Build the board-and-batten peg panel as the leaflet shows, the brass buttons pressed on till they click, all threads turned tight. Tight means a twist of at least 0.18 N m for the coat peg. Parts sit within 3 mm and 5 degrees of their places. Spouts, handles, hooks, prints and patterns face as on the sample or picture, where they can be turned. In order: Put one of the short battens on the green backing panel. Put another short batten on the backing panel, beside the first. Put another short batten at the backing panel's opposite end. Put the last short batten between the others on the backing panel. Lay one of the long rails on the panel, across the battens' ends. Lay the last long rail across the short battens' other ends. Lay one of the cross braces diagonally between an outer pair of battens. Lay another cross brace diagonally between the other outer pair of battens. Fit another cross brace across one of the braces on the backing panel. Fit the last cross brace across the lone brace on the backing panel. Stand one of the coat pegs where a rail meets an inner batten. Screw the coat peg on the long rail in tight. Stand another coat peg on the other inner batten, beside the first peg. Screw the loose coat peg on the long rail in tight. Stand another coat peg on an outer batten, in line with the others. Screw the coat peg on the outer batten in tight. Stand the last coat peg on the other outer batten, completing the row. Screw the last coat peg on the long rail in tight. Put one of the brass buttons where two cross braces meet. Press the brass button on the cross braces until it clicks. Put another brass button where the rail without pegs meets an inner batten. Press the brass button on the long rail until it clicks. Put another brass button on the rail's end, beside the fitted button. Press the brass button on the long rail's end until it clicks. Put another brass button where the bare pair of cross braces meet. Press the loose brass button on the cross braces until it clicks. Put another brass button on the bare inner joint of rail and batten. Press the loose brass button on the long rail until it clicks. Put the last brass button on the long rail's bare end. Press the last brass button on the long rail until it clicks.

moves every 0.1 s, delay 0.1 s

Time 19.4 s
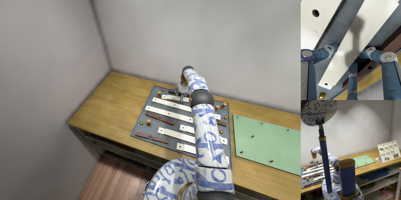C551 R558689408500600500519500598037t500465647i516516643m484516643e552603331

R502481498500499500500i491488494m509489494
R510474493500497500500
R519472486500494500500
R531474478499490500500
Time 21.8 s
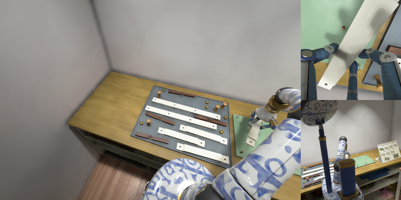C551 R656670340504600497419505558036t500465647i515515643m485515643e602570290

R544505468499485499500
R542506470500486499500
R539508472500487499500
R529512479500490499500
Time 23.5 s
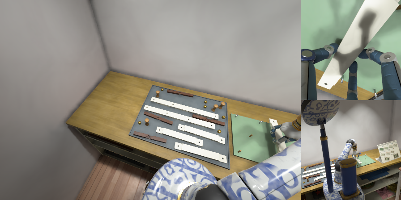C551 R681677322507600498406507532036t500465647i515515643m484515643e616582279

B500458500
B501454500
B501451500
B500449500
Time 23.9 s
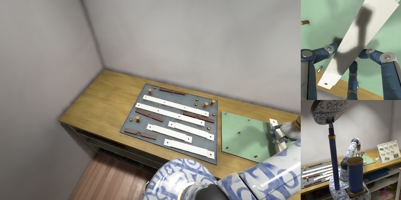C551 R681677322507600498406507532036t500465647i515515643m484515643e616582279

B500448500
B500448500
B500452500
Ri494485495 B500456500
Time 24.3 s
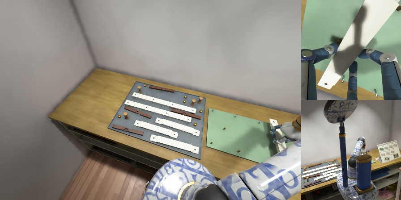C551 R681677322507600498406507532036t500465647i515515643m484515643e616582279

B501461500
B501467500
B500475500
B500483500
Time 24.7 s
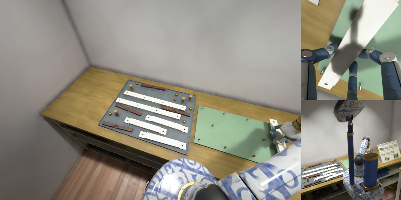C551 R681677322507600498406507532036t500465647i515515643m485515643e616582279

B500492500
hold
R499499500
hold
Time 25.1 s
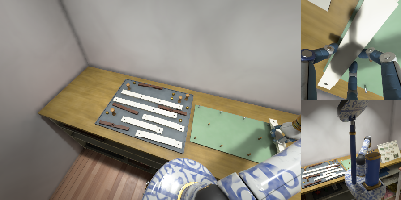C551 R681677321507600498406507532036t500465647i515515643m485515643e616582279

hold
hold
hold
R501501500
R501503501
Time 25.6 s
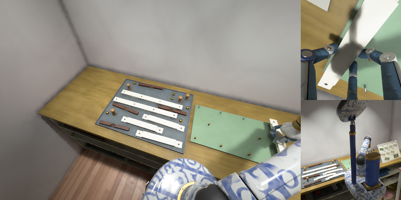C551 R681677321507600498406507532036t500465647i515515643m485515643e616582279

R502505501
R502505501500500501500
R502505501
R502505501
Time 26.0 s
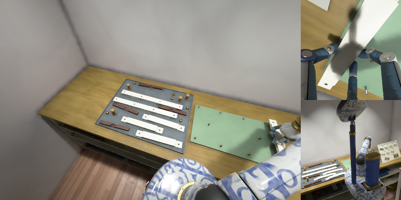C551 R682679322507600498406507532036t500465647i515515643m485515643e617584280

R501505500t500521493i495485495m504486496
R500505500
R500505500
R500505500
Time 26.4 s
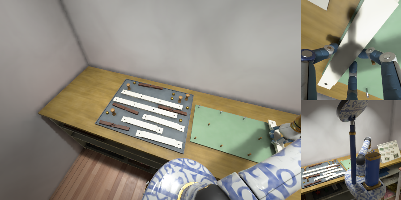C551 R682681322506600498406506532036t500465647i515515643m484515643e618586280

R500505500
R499505500
R499506500
R500506499
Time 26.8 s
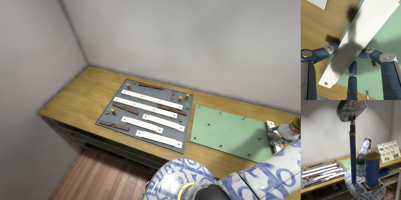C551 R682684322506600498406506532036t500465647i515515643m484515643e618587280

R500506499
R500506500
R500505500
R500505500
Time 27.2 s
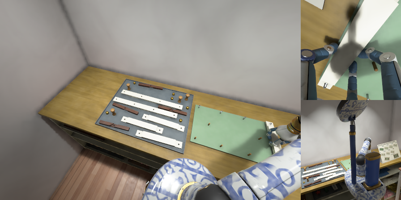C551 R682686322506600499406506532036t500465647i515515643m484515643e618589281

R500505499
R500504499
R499502500
R499501500
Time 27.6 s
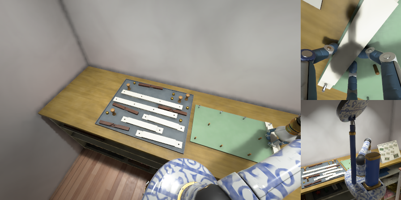C551 R682689322506600499406506532036t500465647i515515643m484515643e619590281

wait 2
Rt500512497i496493498m504494498
R500499499t500501500i500499500m500499500
Rt500499500i501500500m499500500
R500499500t500499500i502500500m498500500
R500499500t500499500i502501500m498501500
Rt500498500i503501500m497501500
R500499500t500493499i514505501m486505501
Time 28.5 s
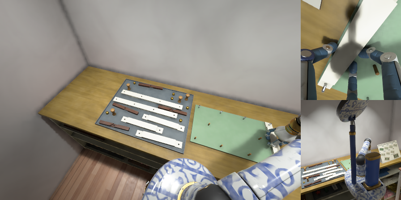C551 R682689322506600498406506532041t500462647i516516643m483516644e619590281

R500497500t500492499i517505502m484505502
R498488500t500496499i515504502m486504502
R494478500500501500500t500503500i507501502m494501502
R480475501500505500500t500506500
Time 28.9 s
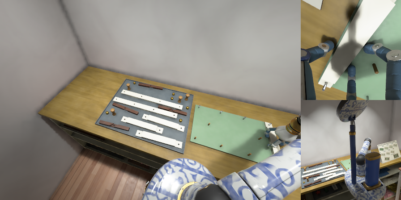C551 R682687322506600498406506532064t500454646i531520645m468520645e618589281

R465478502500509501500
R453482503500512501500i500499500m500499500
R447486503500514501500
R444490503500515501500
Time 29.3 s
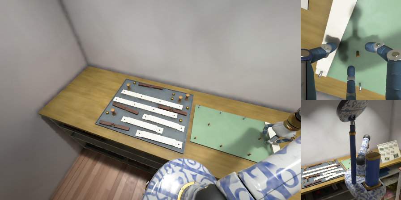C551 R669677323506600498410506543063t500460647i534520646m466520647e611573280

R444492504500515501500
R444493503500514502500
R443495503500514502500
R442496504500515502500
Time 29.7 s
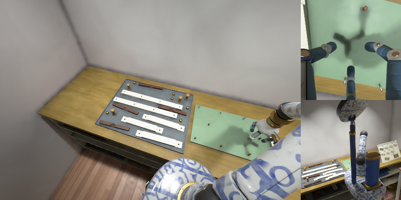C551 R645674324505600497421506561063t500460647i534520646m466520646e598559281

R443496504500515501500
R443497503500515501500
R443498503500515502500
R444498504500515502500
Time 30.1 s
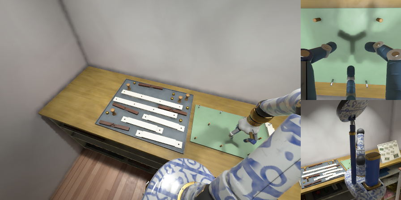C551 R624672325504600497434505575063t500460647i534520646m466520646e584550283

R443498504500514501500
R443499504501514501500
R442499503501515501500
R443499503500515501500
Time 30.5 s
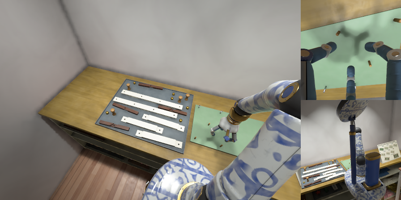C551 R597671326502600497454503589063t500460647i534520646m466520646e572545284

R443500503500515502500
R443501504501514502500
R444501503501514501500
R443501503500515501500
